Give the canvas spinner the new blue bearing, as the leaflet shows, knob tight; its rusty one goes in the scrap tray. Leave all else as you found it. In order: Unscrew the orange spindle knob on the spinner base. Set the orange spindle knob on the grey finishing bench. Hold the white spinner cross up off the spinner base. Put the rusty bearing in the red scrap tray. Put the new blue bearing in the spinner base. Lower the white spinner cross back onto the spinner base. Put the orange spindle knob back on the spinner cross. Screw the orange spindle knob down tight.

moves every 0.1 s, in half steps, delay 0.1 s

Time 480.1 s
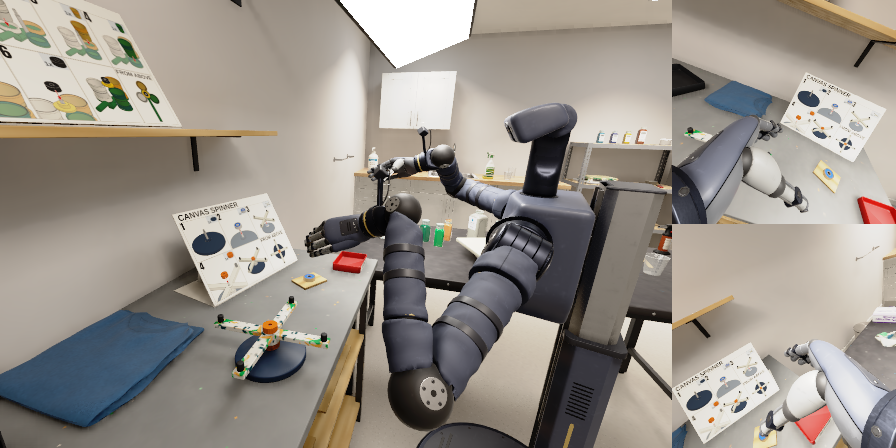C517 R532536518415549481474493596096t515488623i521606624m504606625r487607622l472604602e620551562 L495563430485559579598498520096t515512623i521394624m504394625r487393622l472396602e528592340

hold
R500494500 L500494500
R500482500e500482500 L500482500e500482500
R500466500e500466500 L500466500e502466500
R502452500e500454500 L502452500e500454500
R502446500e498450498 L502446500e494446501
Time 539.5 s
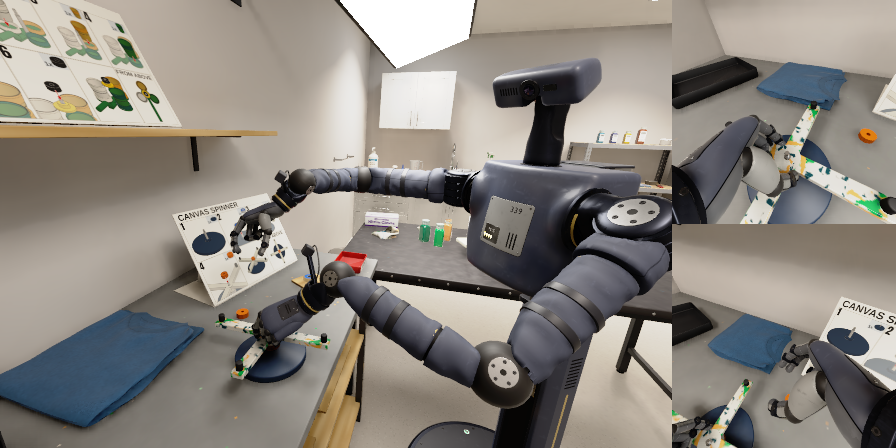C517 R442573434488587452403500523050t514514624i524579626m507579625r490540566l479539559e518539518 L460610401474585545587500550022t515479624i515428625m506455562r490458556l478459551e560589347

Li504532489
Li505531489
hold
Lt502473492i505529490
Lt502474493i504528491
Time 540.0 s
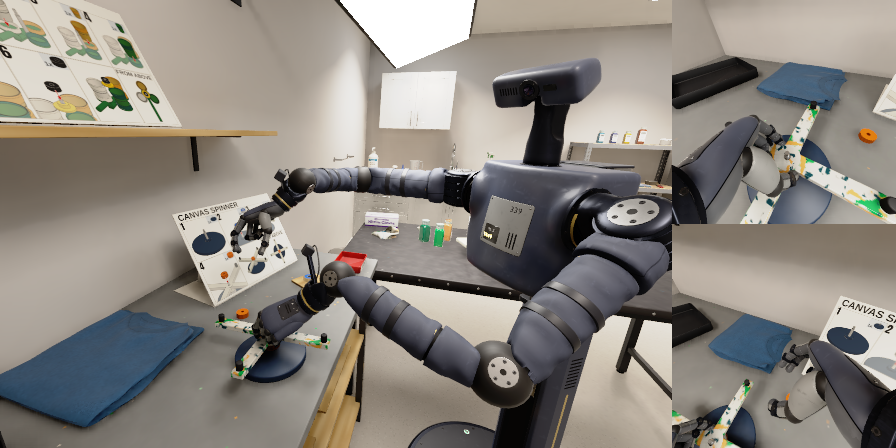C517 R442573434489587451403500523050t514514624i524579626m507579625r490540566l479539559e518539518 L461610401474585545587500550022t515478624i516428625m506455562r490458556l478459551e560589347

hold
Rt501499500i500502500m500499500
Rt501493501i498509501m499488495
Rt500483501i495518501m498471477
Rt500478499i493521498m499467459
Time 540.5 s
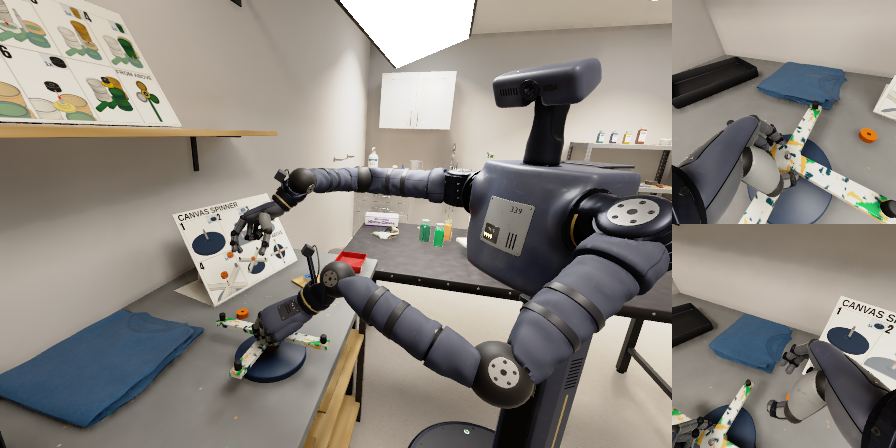C517 R442573434489587451403500523058t515503626i521594627m504557610r490540566l479539559e518539518 L461611401474585545587500550022t516479624i517428626m506455562r490458556l478459551e560589347

Rt500481498i494516497m502481460
Ri496508497m501493474
hold
Ri499503499m500499495
hold
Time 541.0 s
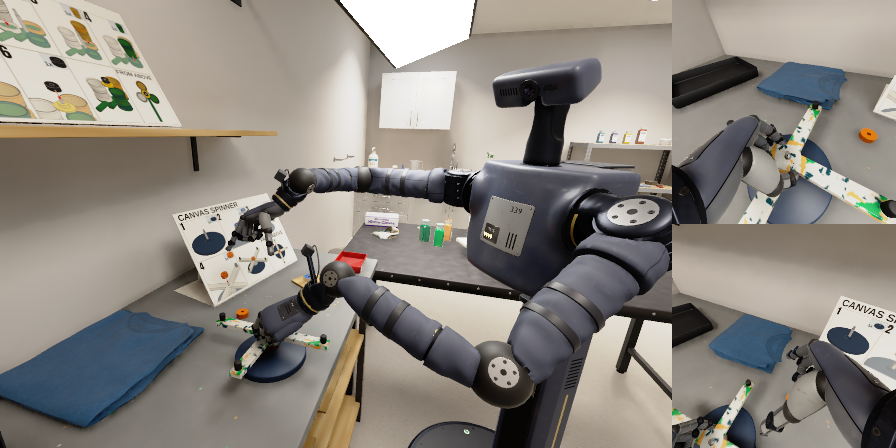C517 R442573434489587451403500523071t515488623i515605624m506544575r490540566l479539559e518539518 L461611401474585545587500550022t516479624i517428626m506455562r490458556l478459551e560589347

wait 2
L500498500
L500492500t503473492i502529490
L498478500
L500462500
L502452500
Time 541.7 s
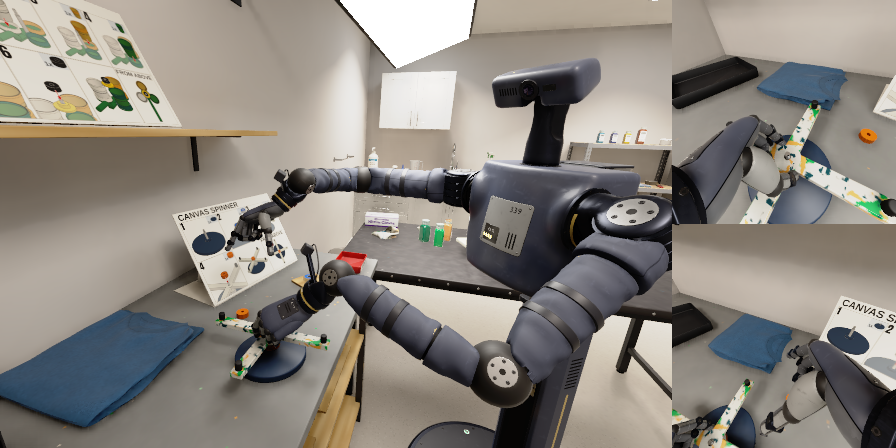C517 R442573434489587451403500523072t515488623i515606624m506544574r490540566l479539559e518539518 L460607401474585545587500550022t515479624i516428625m506455562r490458556l478459551e559588347

L502448500t503474493i503528491
L500452500e488476495
L498456496t503475493i503527491
L496462478500498500500t502476493i504526492
L492460459t502477494i504525493
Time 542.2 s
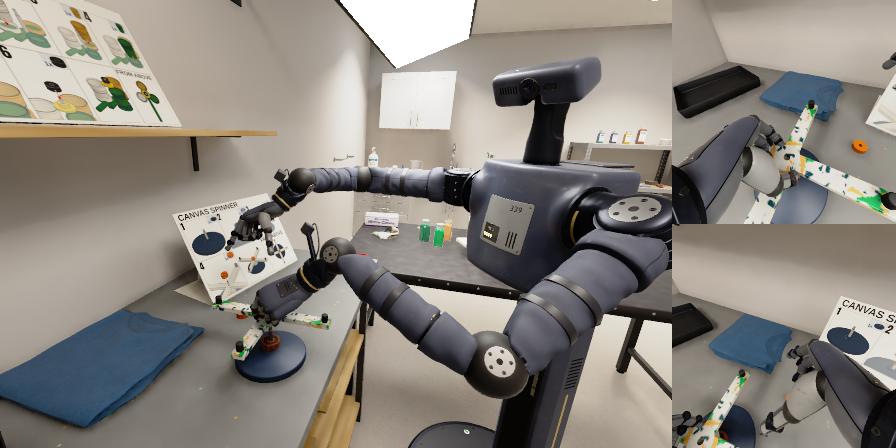C517 R442573434489587451403500523072t515488623i515606624m506544574r490540566l479539559e518539518 L460596401474585545587500550023t516479624i514428625m506455562r490458556l478459551e556582345

L486462433500496500500
R502498498t500509501i500496501 L483464415500494500500
R505504490500504500500t500517502i500489502 L480472405500492500500
R514510477502506500500t500515501i500488501 L477480402500492500500
R526522458504510500500t500512500i500487500 L477486400500492500500e508480459
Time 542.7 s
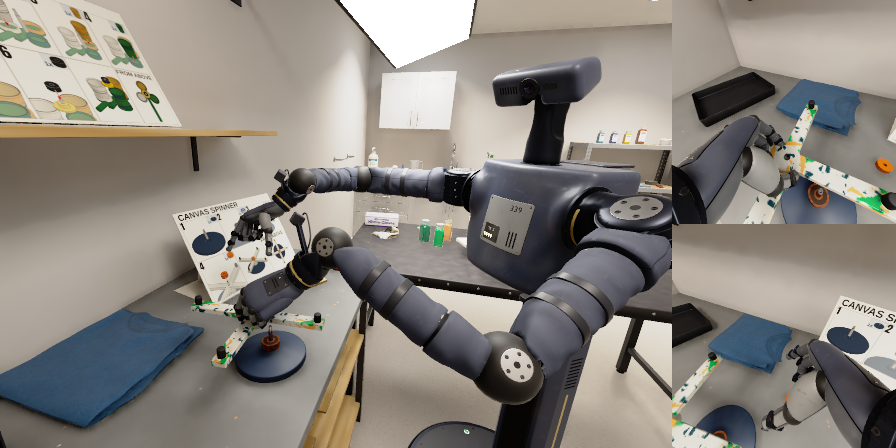C517 R443574431488587452403500525052t515502625i515595626m506544574r490540566l479539559e517539516 L455587378471585544583500555023t516479624i514428625m506455562r490458556l478459551e557578336

R537534441504514500500t500504500i500489500 L479492399500492500500e509480461
R542542430504516500500t500505500i500495500 L479498399500492500500e511484465
R542548428504516498500t500503500 L479504401500492502500e510486471
R540554430504516498500t500510499i500493500m500500499r500500499l500500499 L480512405500492502500
R538560434504518498500t500501500i500497500m500500501r499500500l500500501 L482516413500494500500
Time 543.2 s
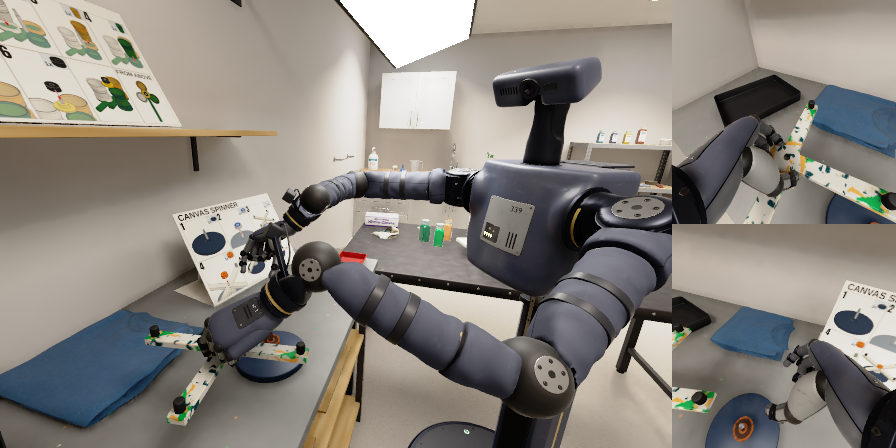C517 R452584416483588456407500537040t515509625i515586625m506544574r490540566l479539559e512544502 L450587353468585542580500560023t516479624i514428625m506455562r490458556l478459551e559573328

R535566443504518498500t500507500i500491500m500500499r500500499l501500500 L488514437500496500500
R530562451504516500500t500497500i500502500m500500501r500500501l500500501 L493508460500496500500
R523548466502510500500 L496504482t501477494
R514530481502506500500
R505514494
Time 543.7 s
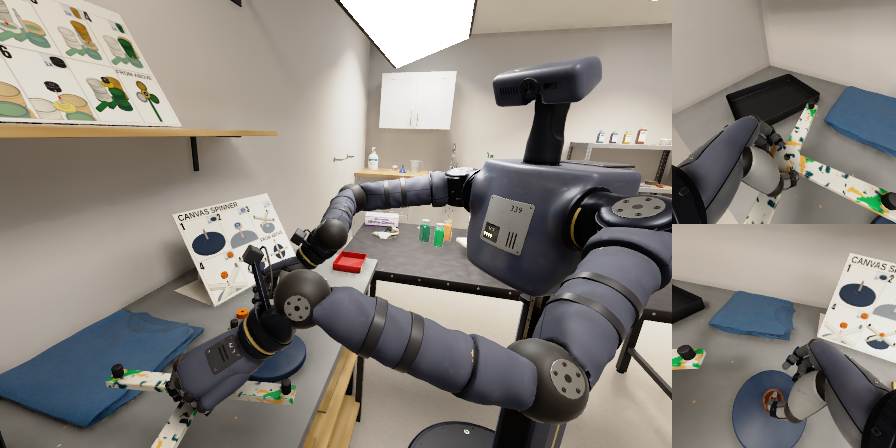C517 R460600403478590462413500550037t515511624i515583626m506544575r490540566l478539560e509552488 L447590341467585541578499563023t515479624i514428625m506455562r490458556l478459551e560572326

R502504498500502500500
hold
hold
hold
R502500502
hold
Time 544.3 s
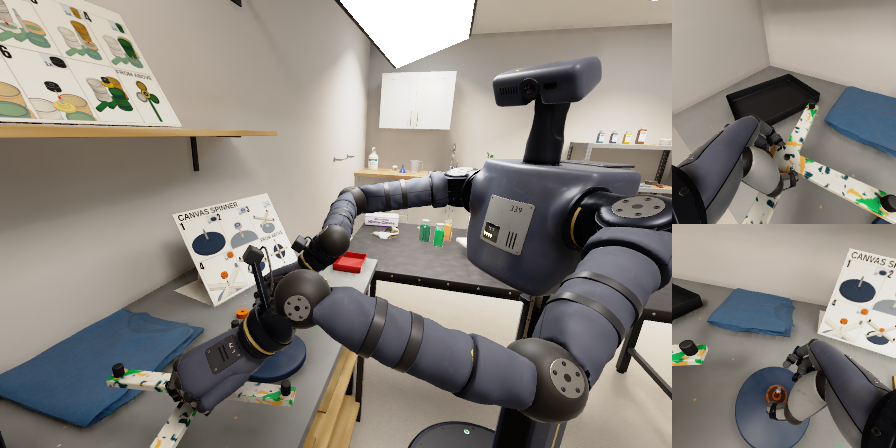C517 R460600402478590462414500550038t515511624i515583625m506544575r490540566l478539560e509552487 L447590341467585541578500563023t515479624i514428625m506455562r490458556l478459551e560572326

L502496500
hold
R500498500
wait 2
R500508500
R502520500e500502498 Lt500477494
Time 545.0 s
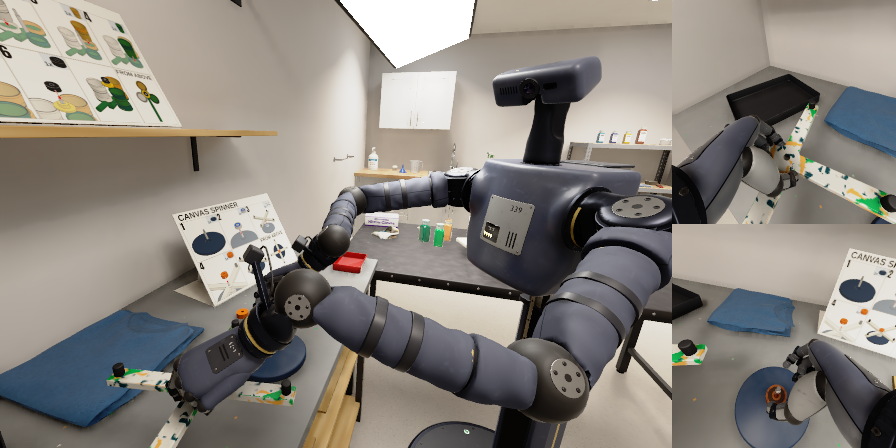C517 R460602403478590462414500550038t515511624i515583625m506544575r490540566l478539560e510553487 L447590341467585541578500563023t515479624i514428625m506455562r490458556l478459551e560572326

R502536500
R502546500
R502552502
R502548502t500505500i500496500
R502536500t500513500i500488500
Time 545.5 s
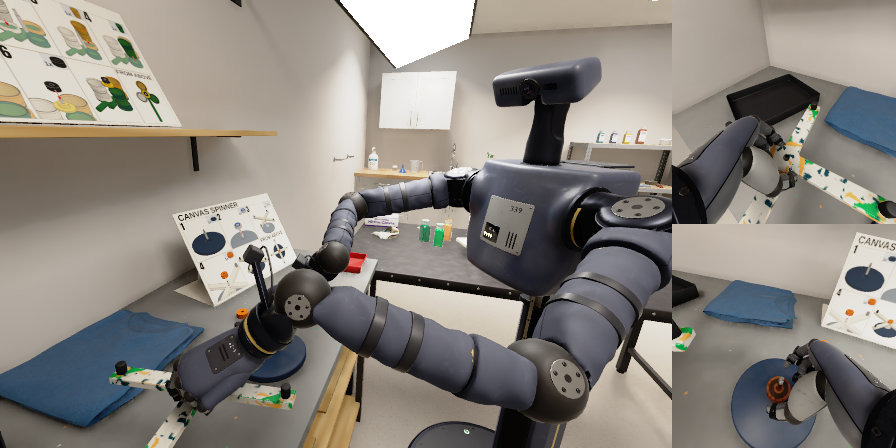C517 R460613403478590462414500550037t515511624i515583626m506544575r490540566l478539560e511558486 L447590341467585541578500563023t513479624i514428625m506455562r490458556l478459551e560572326

R502522500 Lt503478494
R500514500t500501500i500499500
R500508500t501509498i501490498m500500498r500500498l501500499
Rt502525493i503475493m500500497r500500497l501500497 Lt503476494i504526492
Rt504539485i506462484m500500497r500500497
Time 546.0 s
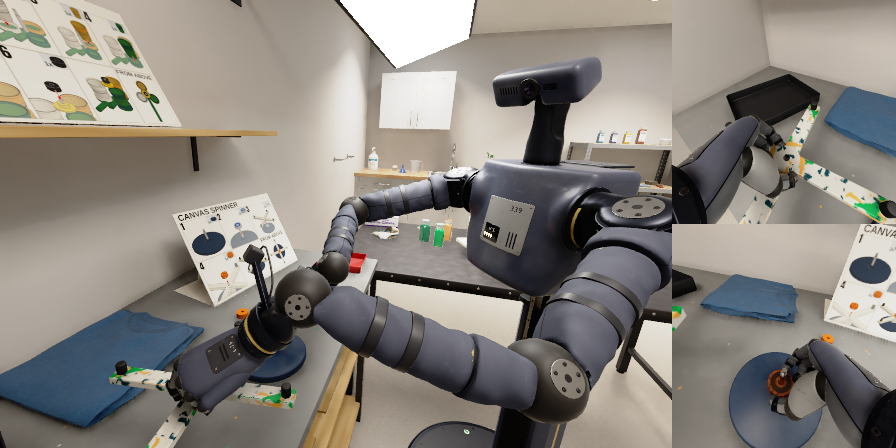C517 R460617403478590462414500550020t515523624i516571625m506544572r490540564l479539558e511560485 L447590341467585541578500563023t513479624i514428625m506455562r490458556l478459551e560572326

Rt504539485i506462484m500500497r500500497l501500497
Ri506463484m500500497r500500497l501500497
Rt503536487i506465486m500500497r500500497
Rt502532489i505469489m500500497r500500497l500500498
Rt503528491i503473491m500500497r500500497l500500498
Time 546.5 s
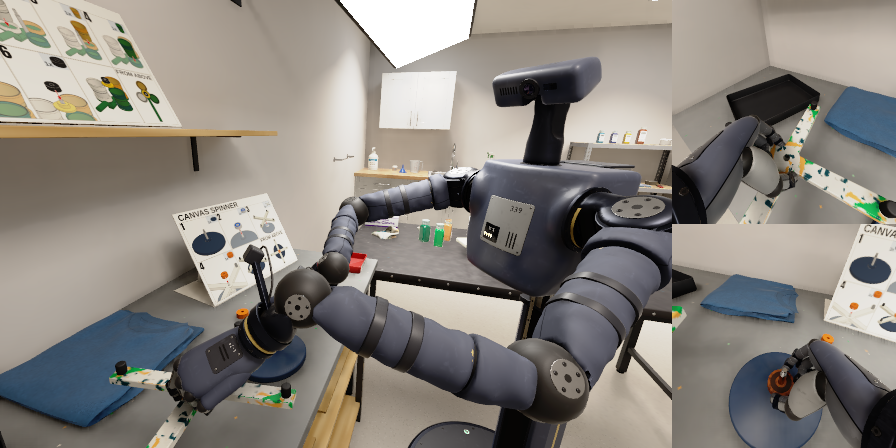C517 R460617402478590462414500550019t515523624i514571625m506544568r490540560l479539554e511560485 L447590341467585541578500563023t513479624i514428625m506455562r490458556l478459551e560572326

Rt503524493i503476493m500500497l500500498
Rt503521495i504479495m500500497r500501498l500501498
Rt502518495i502481495m500500497
Rt502517496i502482496m500501498r500501499
R502498502t502516496i502484496r499501499l500501499 Lt504476494
Rt502518496i502482495m500501499
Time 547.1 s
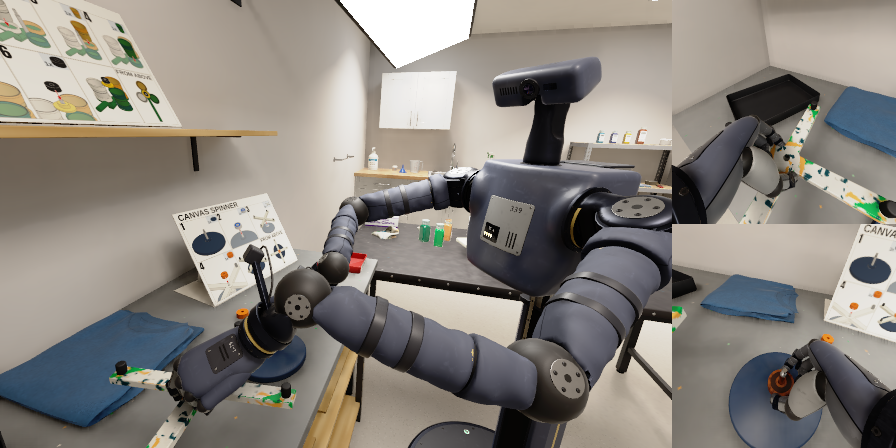C517 R460617403478590462414500550020t515523624i516571625m506544563r490541557l479541552e511560486 L447590341467585541578500563023t513479624i514428625m506455562r490458556l478459551e560572326

Rt502519495i502480494r500501499l500501499
Rt502521495i502478494r500501499
Rt502523494r500502499
R502496500t502524493i502477493
R502492500
R500480500t502522494i502478493e496484502
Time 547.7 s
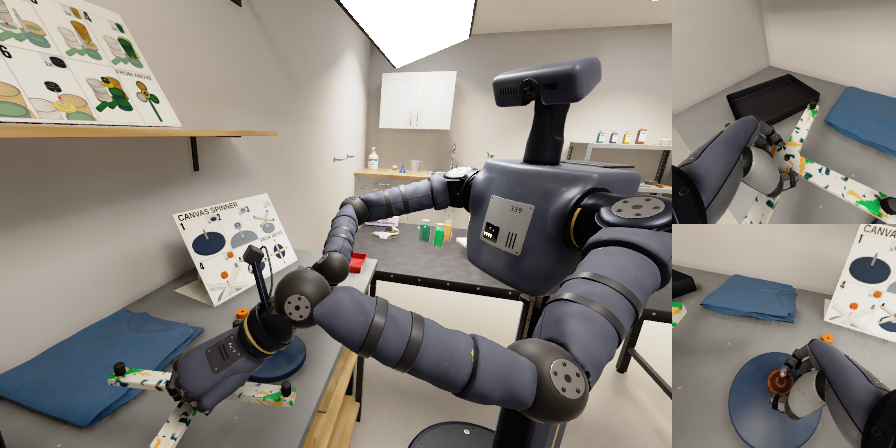C517 R460616403478590462414500550020t515523624i515571625m506545563r490543556l478542551e511560486 L447590341467585541578499563023t514479624i514428625m506455562r490458556l478459551e560572326

R500464502e494476505
R502450502t502521495i503479495e495474506
R502442502t502520495i503481495e495472506
R502442502
R500448502t501518495i503482495
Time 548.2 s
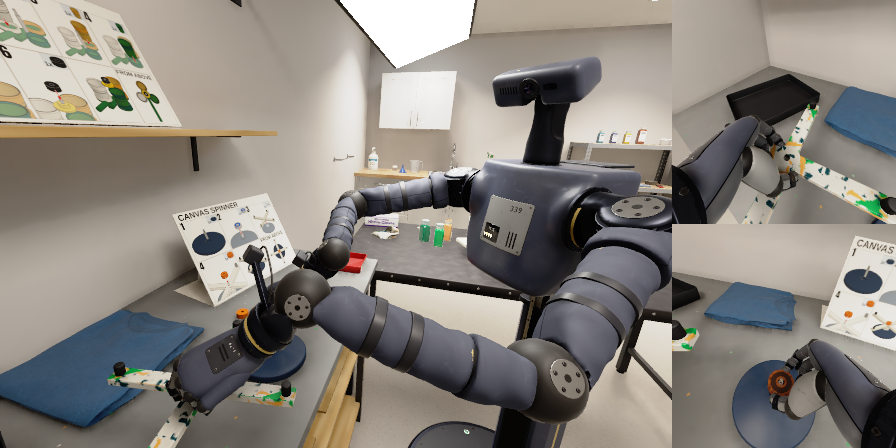C517 R460604403478590462414500550020t515523624i514571625m506545563r490543556l478542551e510553487 L447590341467585541578499563023t514479624i514428625m506455562r490458556l478459551e560572326

R505458512500502498500t501517496
R513466529500508500500i503483496
R523476554500514500500t501518496i503482496
R533482579500520500500t502519495i503481495e511490559
R540486595500524500500e516490571
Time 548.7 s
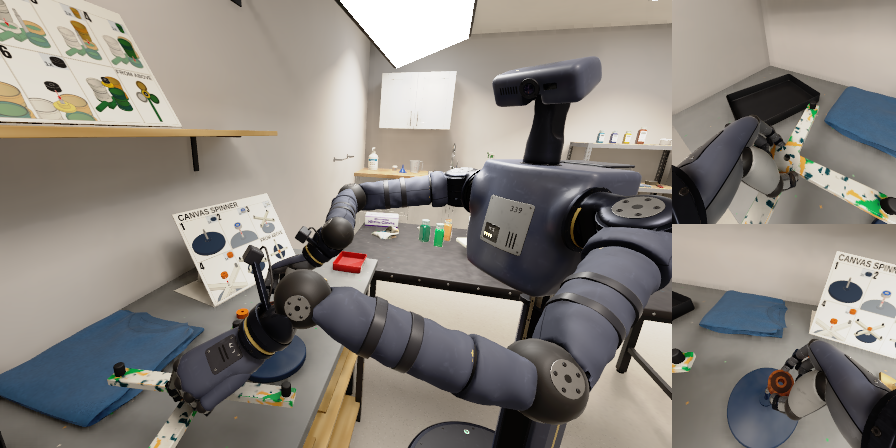C517 R463596411475590464418500557020t515523624i515571625m506545563r490543556l478542551e511550496 L447590341467585541578499563023t514479624i514428625m506455562r490458556l478459551e560572326

R543488603500526500500e520492573
R543492605502526498500e524494572
R543496605502526498500e530498574
R543498605500526500500t502520495i502480494e534496569
R543500603500526500500
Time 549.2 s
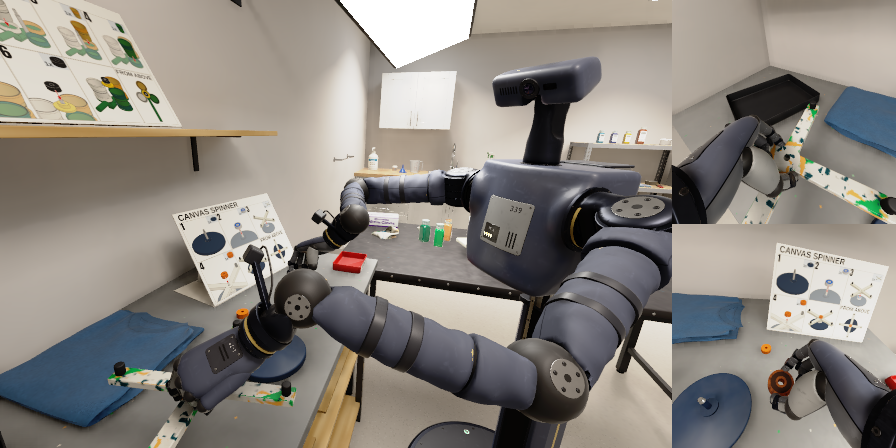C517 R475593442466590471435500576020t515523624i515571625m506545563r490543556l478542551e518548516 L447590341467585541578499563023t514479624i514428625m506455562r490458556l478459551e560572326

R543500601500528498500
R541502603502528498500
R541502603502526500500
R543504603500526500500
R543506603500526500500e564484567
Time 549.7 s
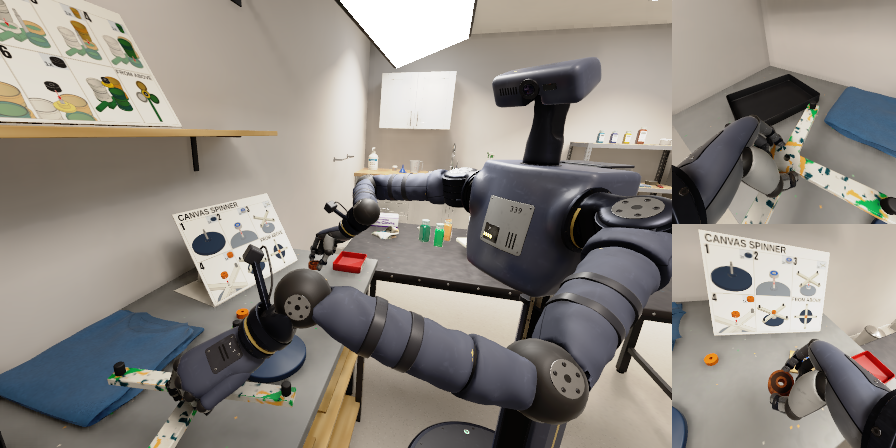C517 R485594467461590479453500588020t515523624i514571625m506545563r490543556l478542551e531548534 L447590341467585541578499563023t514479624i514428625m506455562r490458556l478459551e560572326

R541508603502526500500
R541508603502528498500
R543512603500528498500
R543512603500528500500
R543514605500526500500
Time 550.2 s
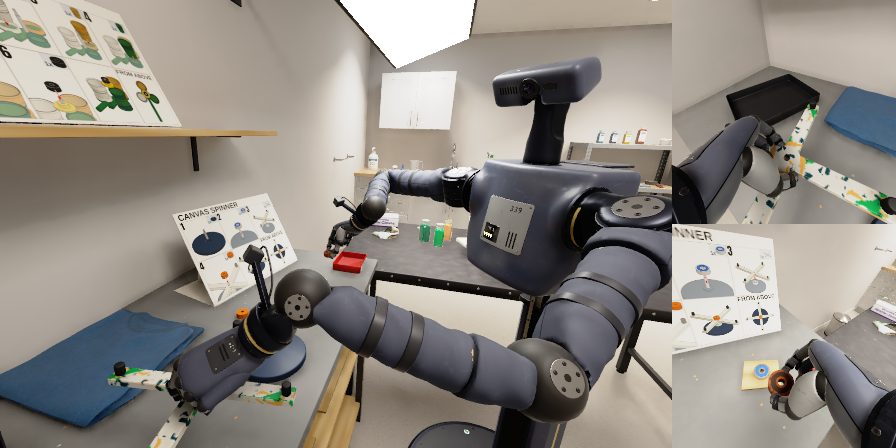C517 R497597498457590491479500598020t515523624i514571625m506545563r490543556l478542551e552543550 L447590341467585541578499563023t514479624i514428625m506455562r490458556l478459551e560572326

R543516603500526500500
R541518599502526500500
R539520597502526500500
R538524595500526500500
R533522579500522500500
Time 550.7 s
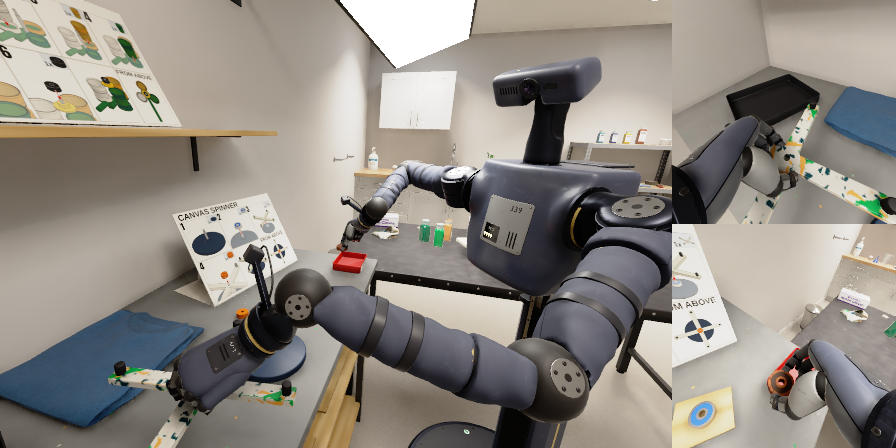C517 R506602523456590500501500600020t515523624i514571625m506545563r490543556l478542551e574534558 L447590341467585541578499563023t514479624i514428625m506455562r490458556l478459551e560572326

R523516556500516500500e539490507
R513508531
R505502512502504500500
R502500502
hold
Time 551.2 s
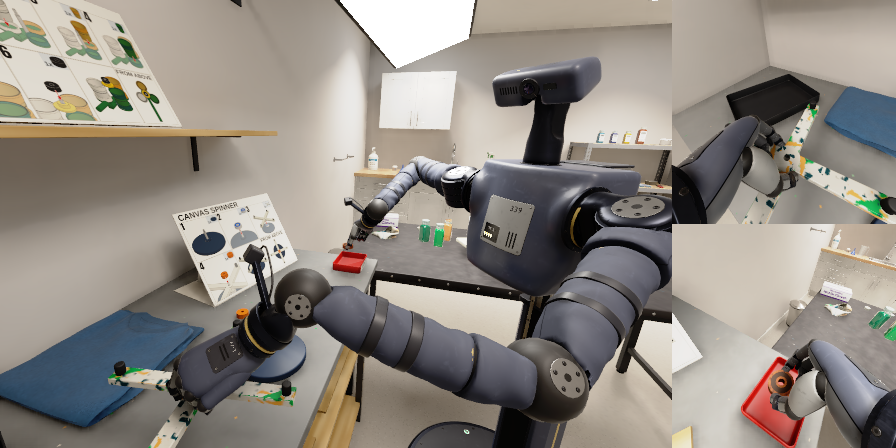C517 R510605534456590505511500599020t515523624i514571625m506545563r490543556l478542551e579533559 L447590341467585541578500563023t514479624i514428625m506455562r490458556l478459551e560572326

hold
R499508506
R497520510498502500500t501520495
R495538512
R497552512
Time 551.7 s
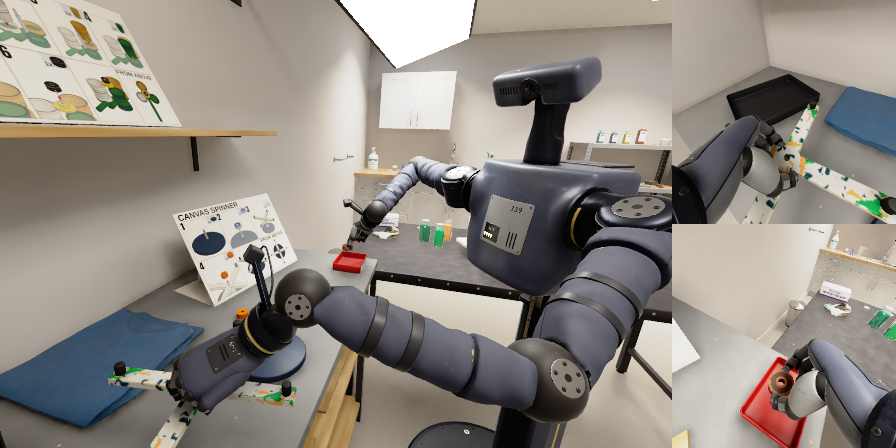C517 R509609535456590505512500599020t515523624i514571625m506545563r490543556l478542551e578533559 L447590341467585541578500563023t514479624i514428625m506455562r490458556l478459551e560572326

R499560508
R500558502500502500500
R502544500e478522496 Le500500500
R502530498e490520499
R500516498e498514500 Le498502502
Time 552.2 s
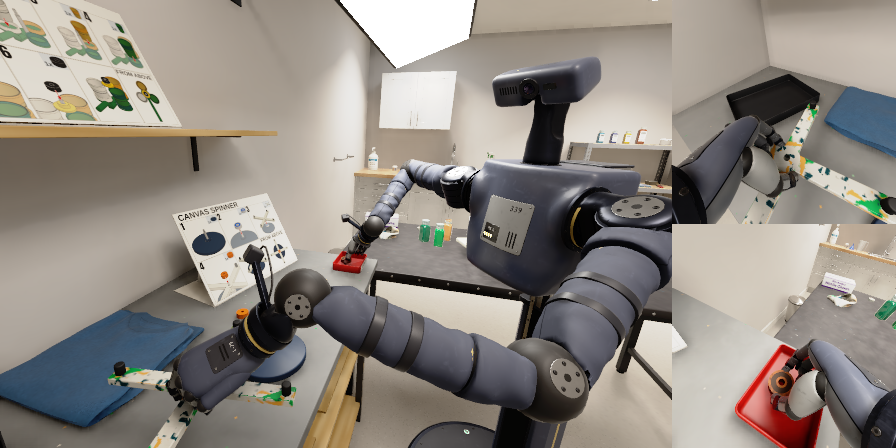C517 R509623536456590505513500599020t514523624i514571625m506545563r490543556l478542551e571538558 L447590341467585541578500563023t514479624i514428625m506455562r490458556l478459551e560573326

R502510500t501515497i503485497e500508498
Rt500505499i501495499e500502498
Rt500499500i500501500
Rt499498500i499502500
Rt499496500i499503500
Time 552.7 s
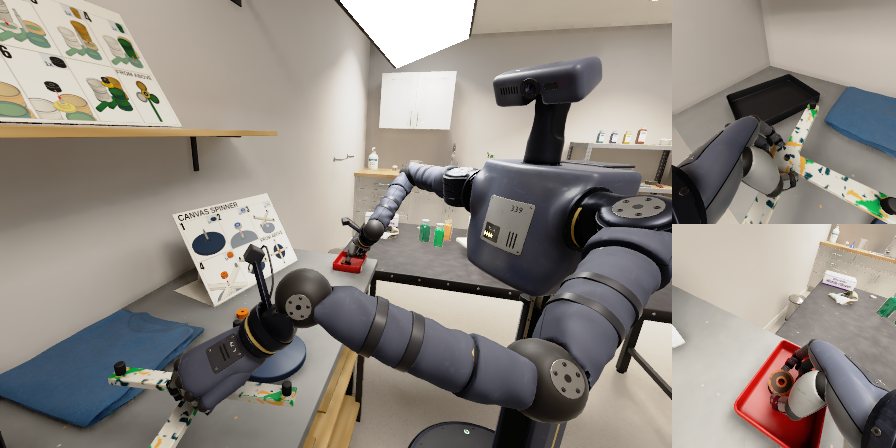C517 R509624536456590505513500599022t515521624i515573625m506545563r490543556l478542551e572539558 L447590341467585541578500563023t514479624i514428625m506455562r490458556l478459551e560573326

Rt500495500i500504500
Rt500490500i500509500m500499505r500498504l500499504
Rt500490500i500510500m500499506r500499503l500499503
Rt500491500i500509500m500500506r500498507l501498506
Ri501506500m500500506r500499504l500500503
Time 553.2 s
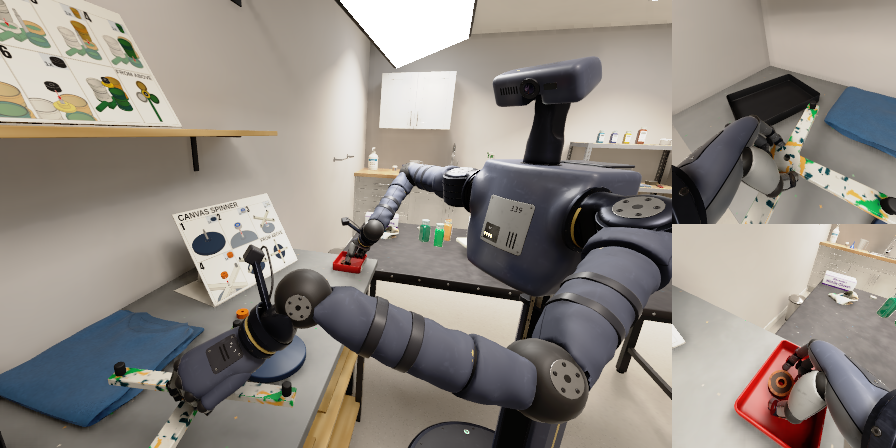C517 R509624536456590505513500599037t515511624i515582625m506544568r490542560l478540555e571539558 L447590341467585541578500563023t514479624i514428625m506455562r490458556l478459551e560573326

Rm500500505r500500504l500500503
Rt500500501m500499504r500499504l500499503
Rt500508500i500493500r500499503
Rt500516499i500485499m500500498r500500499l501500499
R500502502t501526496i502476497m500500497r500500497
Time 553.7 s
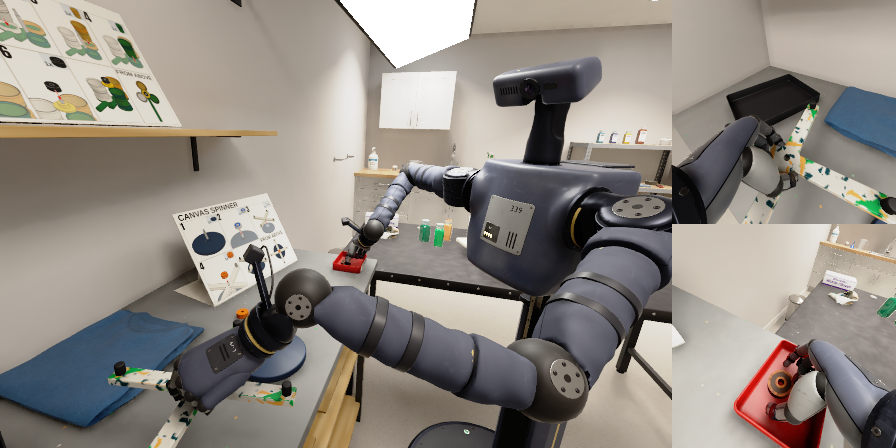C517 R509624536456590505513501599035t516512624i516581625m506543574r490540566l478539559e572539558 L447590341467585541578500563023t514479624i514428625m506455562r490458556l478459551e560573326

Rt501521496i502479496m500500497
R502498502t500510499i501491499m500500497r500500497l501501498 Lt502475494i505527492
R502492500t499502500i499499500m500500497r500500497l501501498
R500480500t499497501i499504501m500500497l500500498
R500468500m500500499r500501499
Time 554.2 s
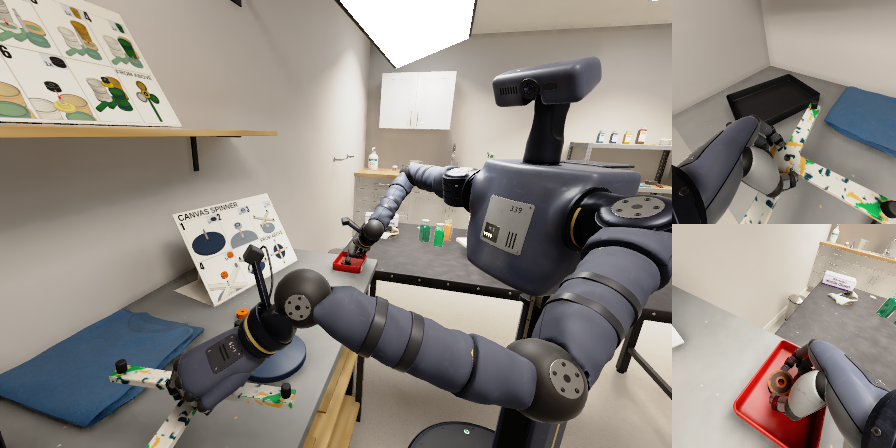C517 R509623536457590505513500599021t515522624i516573625m506543568r490540561l479540555e573539558 L447590341467585541578500563023t514480624i516429626m506455562r490458556l478459551e560573326

R500460500t500498500m500500502r500501501l500499501
R500458500t500496500i500502500m500500506r500500503l500499502
R498460496500498500500t500493500i500505500m500500506
R495470492500496500500i500505500l500500502
Rr500500502 Lt504475494i502525492
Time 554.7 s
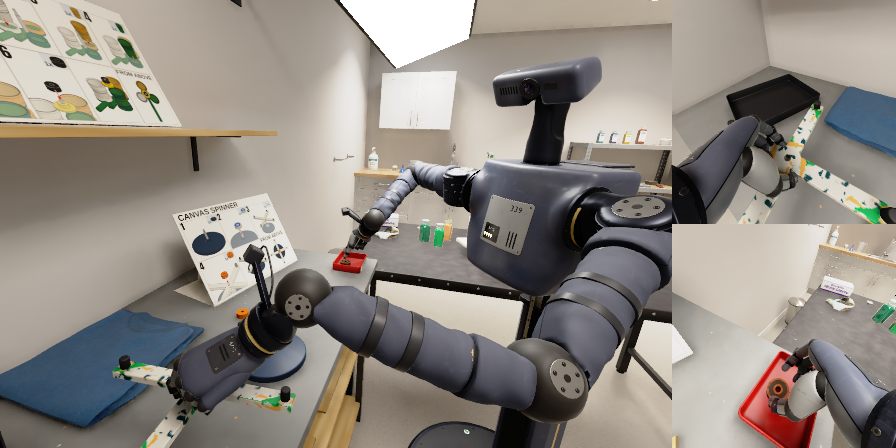C517 R509612536456590505512500599032t515515625i515579626m506543574r490540563l479539557e578538559 L447590341467585541578500563023t513480624i517429626m506455562r490458556l478459551e560573326

Rl500500502
R500500500t500499500r500500502
R489486485500494500500t500497500i500503500r500500502l500500502
R471468464500488502500
R455464446500482502500
